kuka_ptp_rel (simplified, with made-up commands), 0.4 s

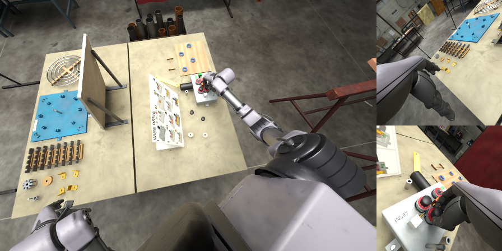R joints 5 31 90 24 -58 12, 511 -482 101, 0 0 -100, 98 -18 0, 21, tips 14 28 124, 22 63 126, 5 64 125, -12 43 55, -28 40 51. L joints -3 29 140 3 -109 49, 380 394 288, 0 0 -100, -78 -63 0, 96, tips 15 12 123, 26 -105 124, 5 -106 125, -16 -106 122, -40 -102 103. Torso joints 637. Base. Camera 199 -34 842, 24 -21 -95, -66 -75 0

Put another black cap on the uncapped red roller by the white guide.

R: PTP_REL {A1 -0.17, A2 -0.36, A3 -0.80, A4 -0.17, A5 0.89, A6 -0.35}
R: GRIP(6.3)
R: SET_little({little_x -0.2, little_y 0.9, little_z 0.1})
L: PTP_REL {A1 -0.08, A2 0.08, A3 0.05, A4 0.05, A5 0.02, A6 0.08}
